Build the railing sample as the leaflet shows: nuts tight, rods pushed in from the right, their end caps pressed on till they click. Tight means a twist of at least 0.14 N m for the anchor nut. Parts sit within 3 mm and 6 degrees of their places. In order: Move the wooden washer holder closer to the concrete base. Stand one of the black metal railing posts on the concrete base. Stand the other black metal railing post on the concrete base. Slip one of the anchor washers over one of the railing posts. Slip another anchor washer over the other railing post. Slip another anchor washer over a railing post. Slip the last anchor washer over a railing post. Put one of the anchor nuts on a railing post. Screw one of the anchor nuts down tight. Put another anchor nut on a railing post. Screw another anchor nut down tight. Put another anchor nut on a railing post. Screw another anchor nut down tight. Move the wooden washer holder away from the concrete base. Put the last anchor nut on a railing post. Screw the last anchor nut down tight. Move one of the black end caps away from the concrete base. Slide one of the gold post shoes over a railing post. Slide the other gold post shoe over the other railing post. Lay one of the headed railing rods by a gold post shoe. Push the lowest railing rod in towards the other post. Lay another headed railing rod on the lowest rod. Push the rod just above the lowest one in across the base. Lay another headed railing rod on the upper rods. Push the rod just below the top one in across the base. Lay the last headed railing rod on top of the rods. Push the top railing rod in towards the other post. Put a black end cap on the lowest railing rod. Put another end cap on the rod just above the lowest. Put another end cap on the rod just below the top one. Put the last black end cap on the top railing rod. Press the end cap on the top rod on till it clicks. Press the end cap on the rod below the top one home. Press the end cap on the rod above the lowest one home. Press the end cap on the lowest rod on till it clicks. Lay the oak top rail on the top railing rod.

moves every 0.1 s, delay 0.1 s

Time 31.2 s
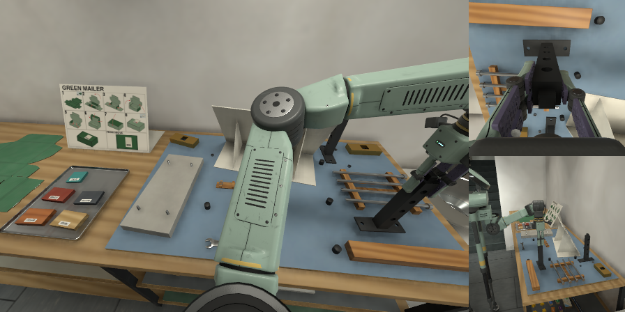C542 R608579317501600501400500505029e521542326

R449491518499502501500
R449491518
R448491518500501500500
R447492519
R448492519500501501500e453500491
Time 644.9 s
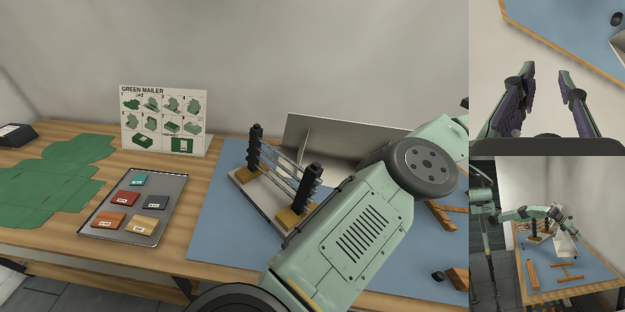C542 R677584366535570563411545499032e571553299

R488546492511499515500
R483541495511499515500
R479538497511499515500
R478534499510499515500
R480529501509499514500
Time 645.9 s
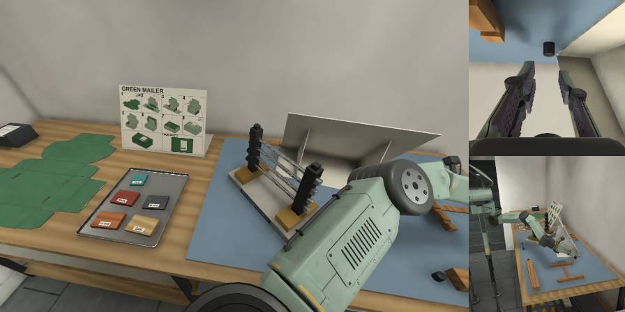C542 R663619362505553585400501505032e573564301

hold
hold
R500503504
R500508508
R499513514
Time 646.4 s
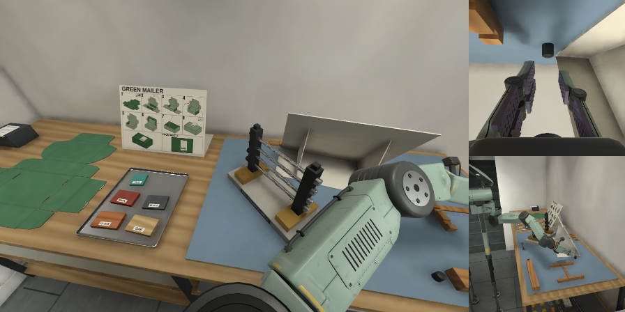C542 R663620362504553585400500505032e573565301

R500515517
R500515515
R500511510
R501507507
R501504505
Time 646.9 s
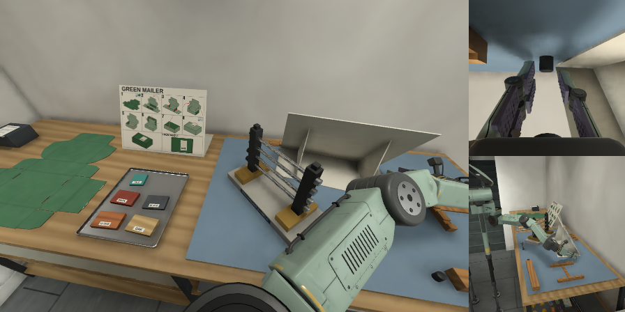C542 R663627370504553585400500505032e575572300

R500503503
hold
hold
hold
R501500500500500500468
hold
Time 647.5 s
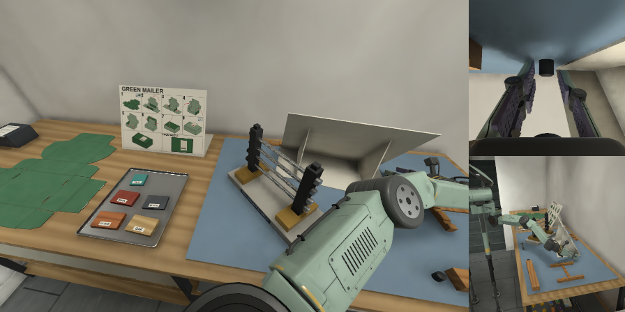C542 R663628371504553585400500505032e575574300

R500500499
hold
hold
hold
hold
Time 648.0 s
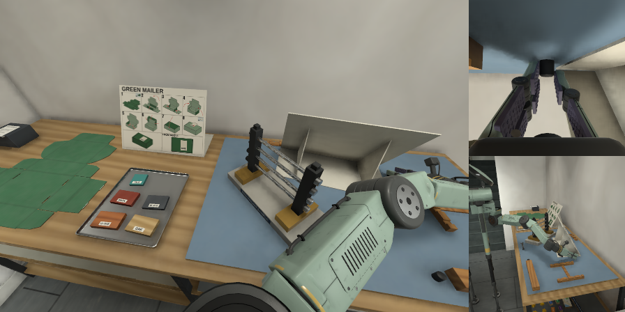C542 R663628371504553585400500505019e575574300

hold
hold
hold
hold
hold
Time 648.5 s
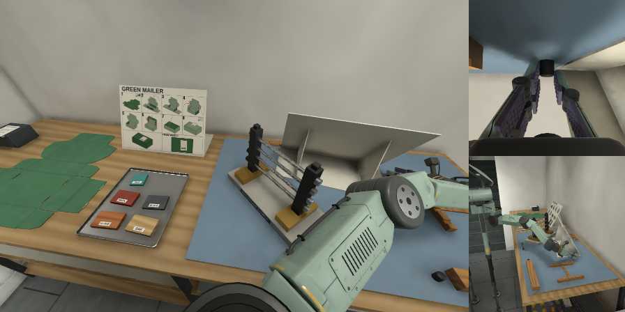C542 R663628371504553585400500505019e575574300

R500492500
R502482500500501499500
R510471500500502495500
R518464500501503490500
R525457500502504486500
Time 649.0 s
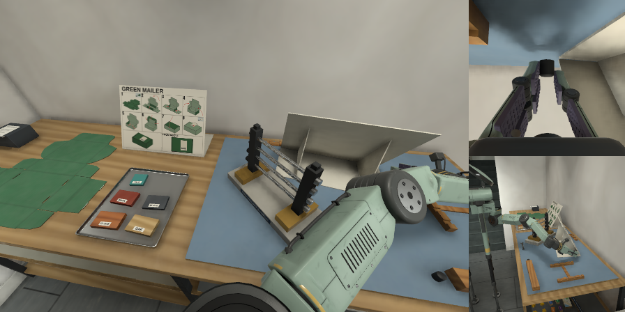C542 R665621371507553585400503506018e574570300

R529455501502506484500
R529454502502506484500
R526452503501506485500
R521449505501506486500
R515448507500506487500
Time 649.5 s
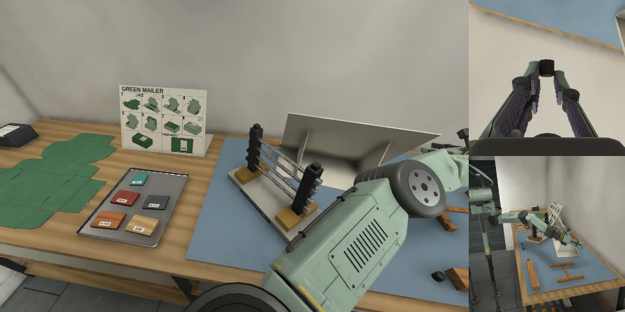C542 R679596372528546584406530516018e574562298

R505449511499506488500
R494450515499507489500
R480455519499507490500
R468464520498506491500
R459473521496506492500e442480538
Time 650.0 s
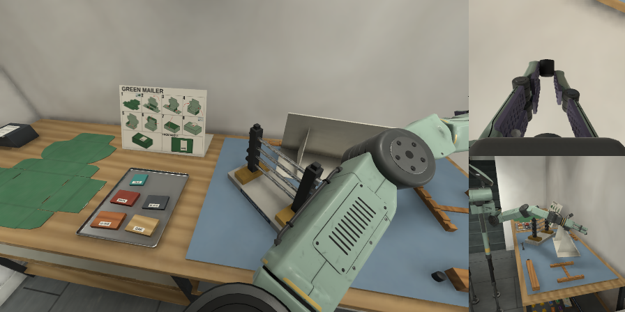C542 R679569378547538580417550525018e563549306

R454481520496506494500e438496540
R451488520496505495500e437509537
R449492520495505495500e438512531
R447496519494505496500e439508523
R447499517494505497500e442504516
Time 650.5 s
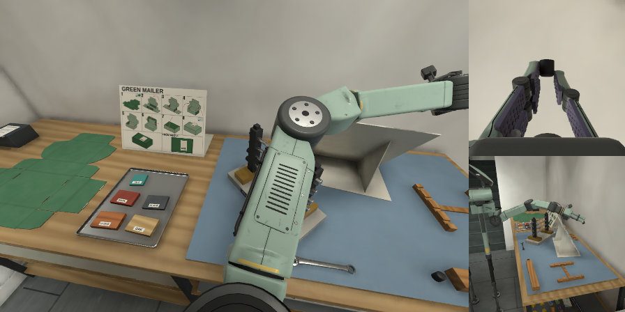C542 R655559389559537571427561529018e531547325

R448502515493505498500e445502510
R448504515492505499500
R446506515491505500500
R447508514491505500500
R447509513490504501500
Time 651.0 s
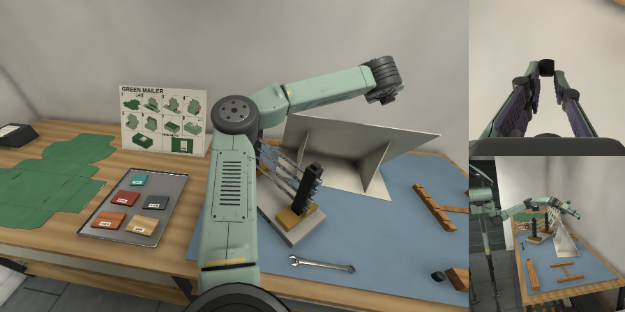C542 R626559397567543560432568527018e501549330

R447510513489503502500
R447511512489503502500
R447513511488503503500
R446514510487503504500
R446514509487502504500
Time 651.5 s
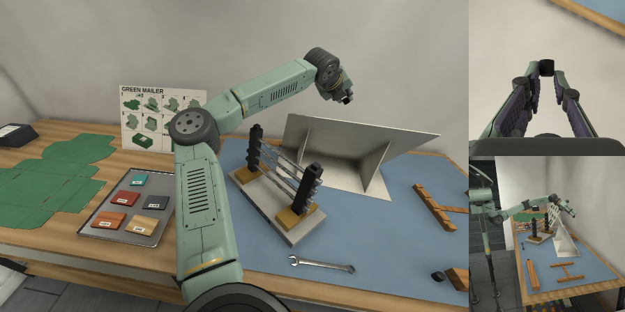C542 R597564403569555547431570518018e480555329

R446514508486502504500
R447515507485502505500
R446516507484501506500
R446517505483500506500
R447517503483499506500
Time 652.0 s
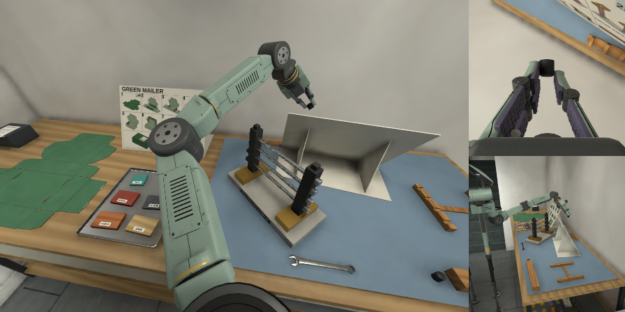C542 R568570408565570529426568502018e471560327

R447518502483498507500
R447518501482498507500
R448519499482498507500
R449519496481497507500
R453518494481496507500
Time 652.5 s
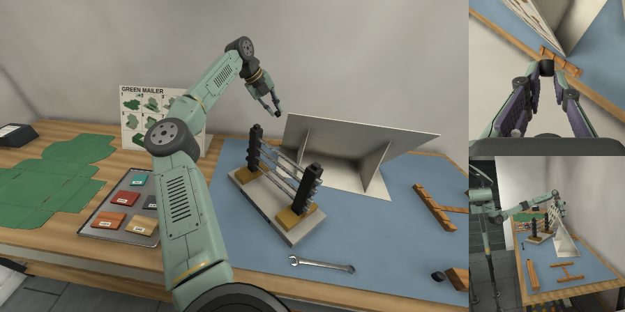C542 R539579409556582507420557480018e470559327

R455519490481496508500
R457519486482496508500
R462518480482496508500
R468517475482495507500
R479515470482495506500
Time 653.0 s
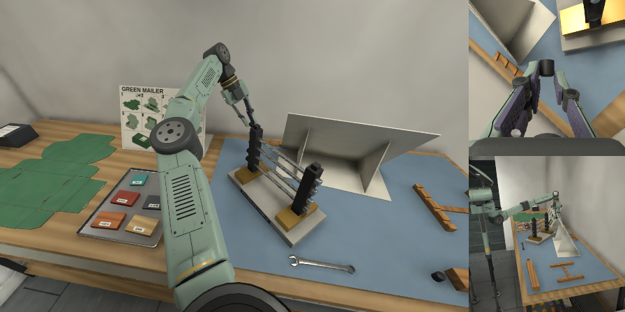C542 R515588403546587483417536458018e471559327

R489511467484495506500e482500493
R495508471487496505500e484496492
R499505478490498503500e491495494
R501503488494499502500e497499498
R501502495
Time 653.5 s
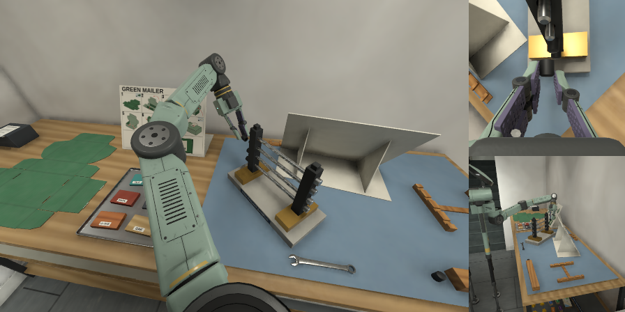C542 R509593388540585465419516444018e463559324

R500501498499500500500
hold
hold
R501496498
R502493495500499501500
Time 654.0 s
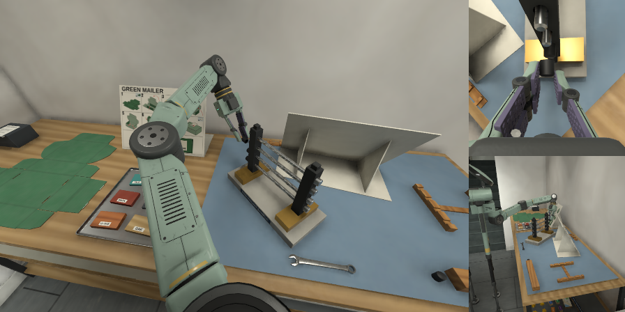C542 R509594387540584463419514443018e462559323

R503493493
R503496493
R503499496
R502500498500500500500
hold
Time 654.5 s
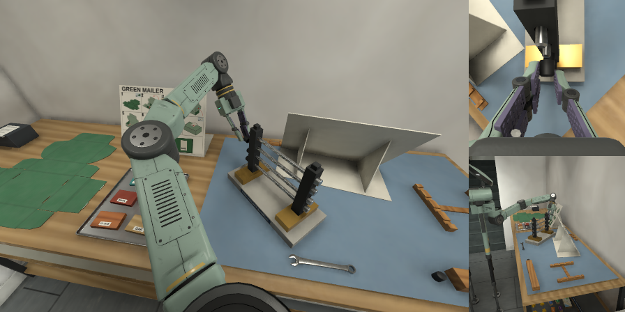C542 R511591384539585464419513443018e460558322

hold
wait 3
R499500500
hold
hold
hold
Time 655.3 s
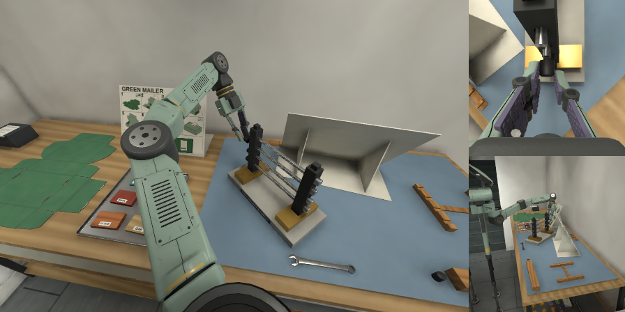C542 R511591384539585464419513443018e460558322

R501500499
R502499498
R502499498
R501499498
R501500498
hold
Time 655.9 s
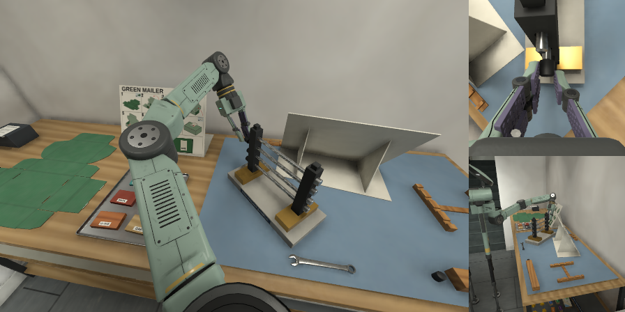C542 R512591383539585464419513443018e459558321

hold
R501501500
hold
R501500499
R502499498
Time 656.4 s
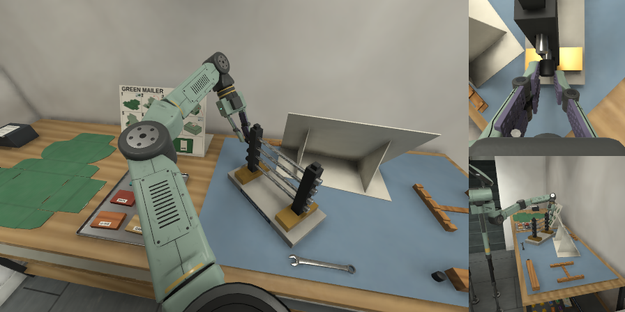C542 R512591383539585464419513443018e459558321

R501499498
R501500498
R501500498
R501502498
R501503499
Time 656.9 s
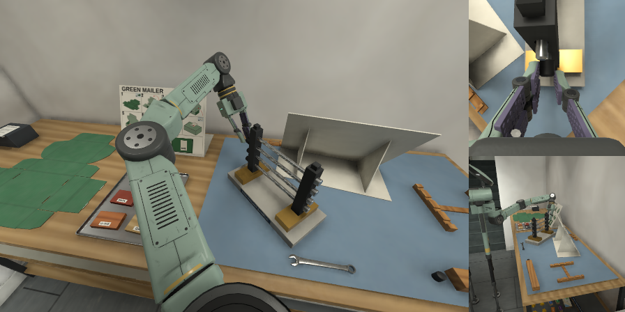C542 R513591381539585464419513443018e458557320

R500502501
R499502502
hold
R499502501
R499502501
hold
R499502501
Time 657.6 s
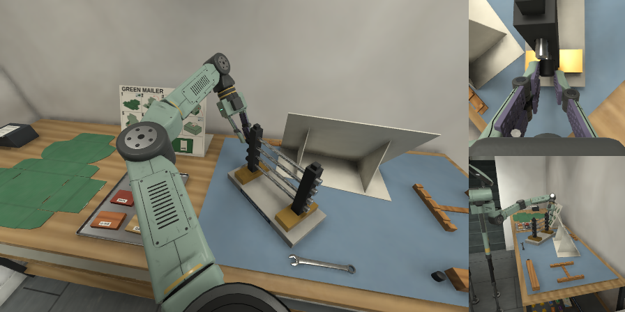C542 R512591382540584464419514443018e458558321

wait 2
R499501501
R499500501
R500499500
R501499498
R502499498
R502500498
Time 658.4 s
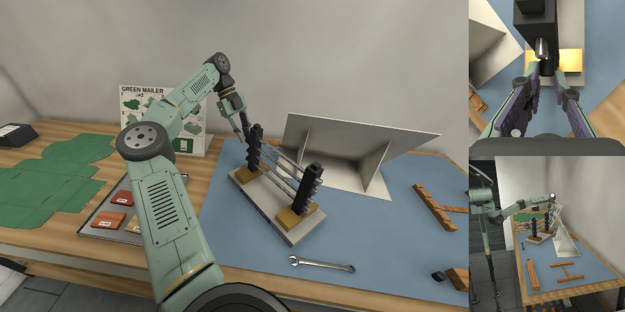C542 R512591382539585464419513443018e458558320

R501500498
R501500498
R501500498
R501500498
R501500498
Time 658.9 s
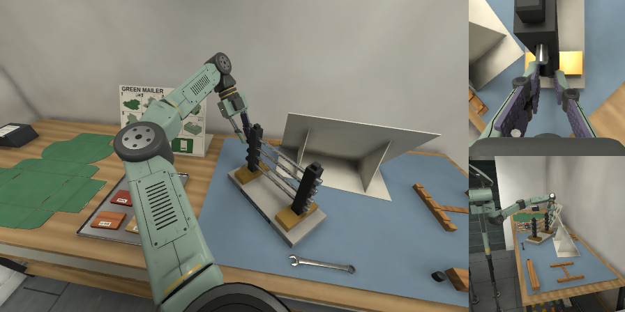C542 R513591380539585464419513443018e457558320

hold
R501500499
hold
hold
hold
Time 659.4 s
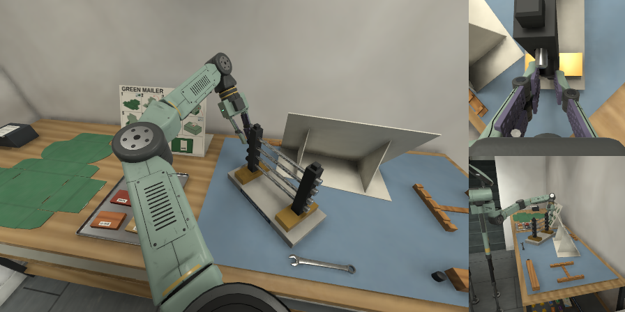C542 R514591380539585464419513443018e457558320

R500500500500500500510
R500500500500500500509
hold
hold
hold
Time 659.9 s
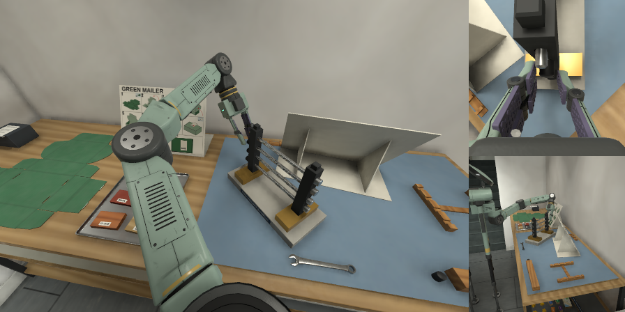C542 R514591380539585464419513443028e457557320

hold
R496495505
R492489510501500500504
R495481517504499501500
R502475521508498502500
R512469522512497503500
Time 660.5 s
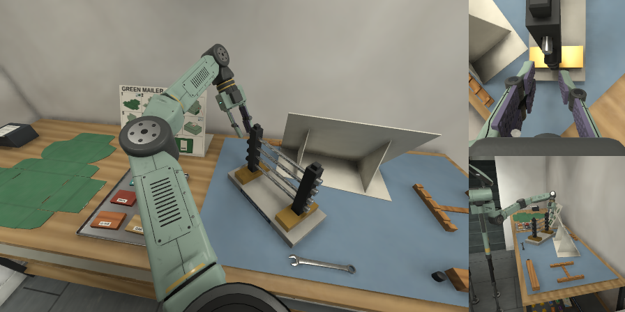C542 R512585385539586468420515442032e460555321

R521463520516497504500
R529462510518498505500
R535463498519499505500
R538470485518500504500e489478484
R538480475516501503500e485494489
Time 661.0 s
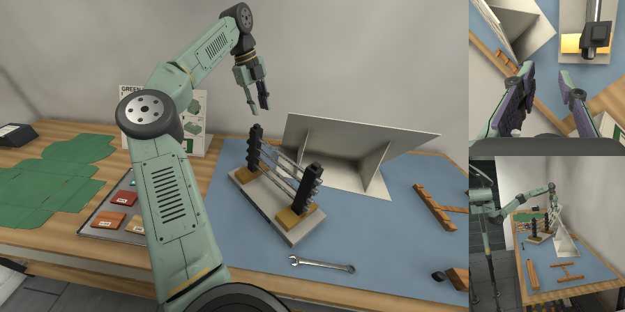C542 R526566390532595497420526446032e466541319

R539487468516503503500e484503492
R537493465515504502500e487508496
R536498463515504502500e491511501
R535503462514505502500e495511503
R534507462513506502500e499502500
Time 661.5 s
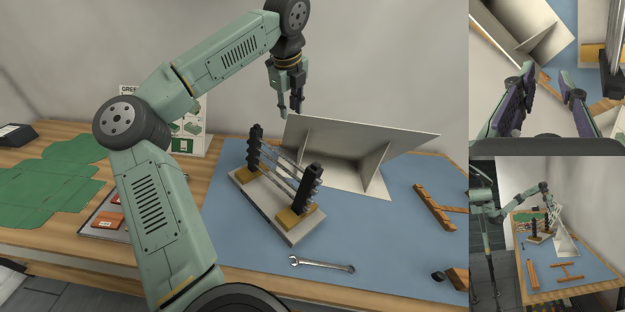C542 R547561372528593524415535460032e459542315

R535510461513506503500e503504504
R534511461513506502500e508508509
R533513462512506502500e511501507
R533516462512507502500e516503510
R533517462512507502500e522505514
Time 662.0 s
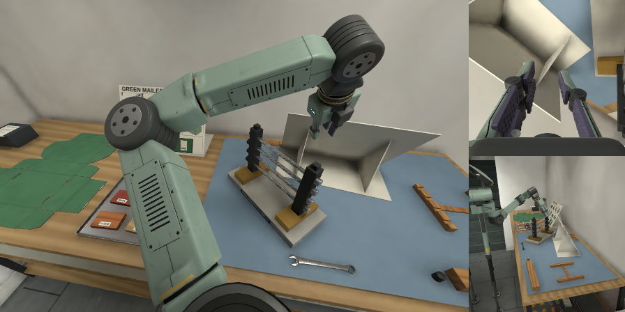C542 R565567351527586544410539480032e462543317

R533518462511507502500e526499512
R532519463510506502500e532498512
R532520462510506502500e539501514
R532521463510506502500e543495511
R531521464510505503500e549496510
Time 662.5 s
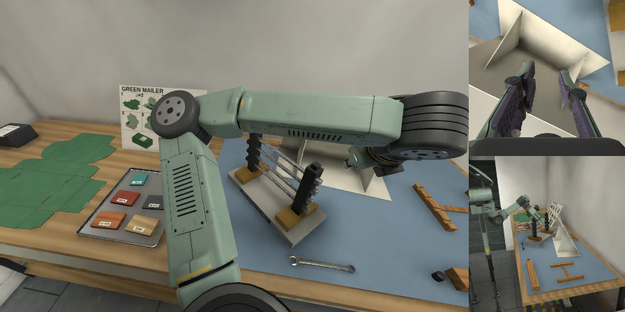C542 R583577330530576558407538499032e478544325

R531521464510505503500e556501509
R532523464509505503500e559497504
R531524465509504503500e560490496
R531525464509504504500e565490490
R531525464508503505500
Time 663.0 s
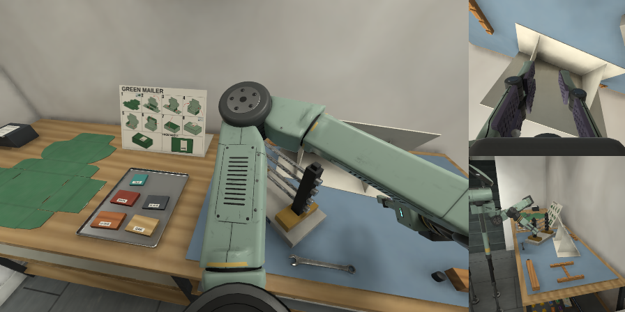C542 R599589312531567568406532512032e509541327

R530525464507502505500
R530526464507501505500
R529525466507501506500
R530526466506500507500
R530527466506499508500e558512462
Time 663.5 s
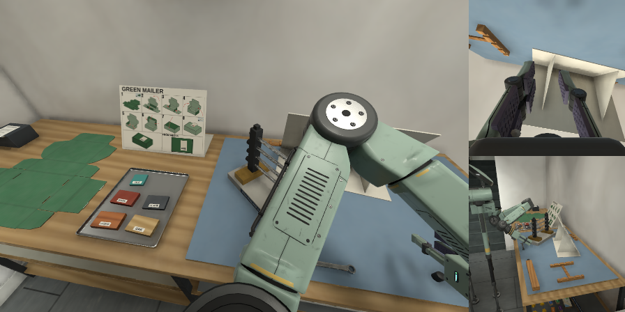C542 R617604291526558577403518519032e546541315

R528527467505498508500e552515460
R525524470504498507500
R521521474503498507500e534513465
R515515482502499505500e522501470
R511509487502500503500e514500479
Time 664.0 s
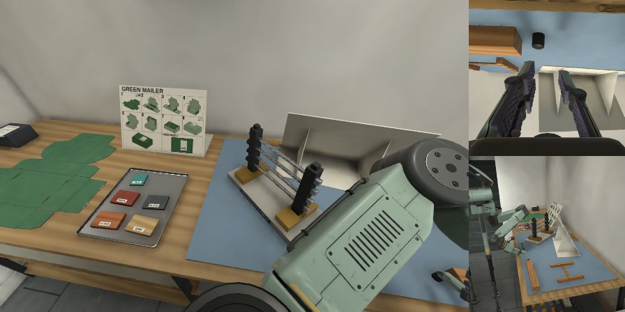C542 R631617275514554583401502515032e573549295

R506505494
R502503498
hold
hold
hold
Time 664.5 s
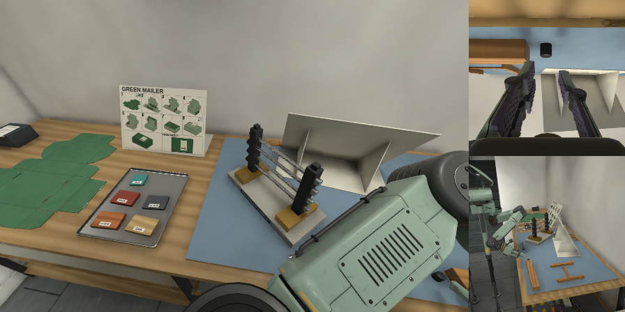C542 R633619273513553584401500516032e577550289

R501503504
R502508508
R503513513
R503516516
R503515515
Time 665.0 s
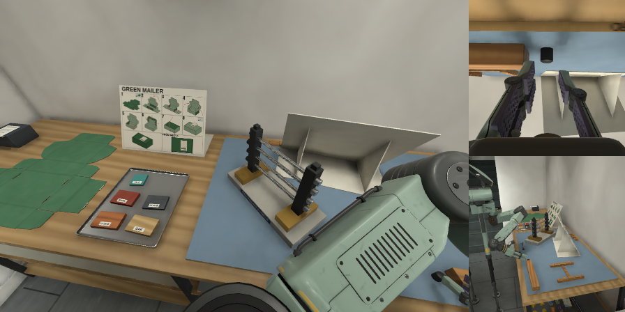C542 R634623277513553584401500516032e577551290

R502511511
R501507507500500500500
R501505505
hold
R500501501
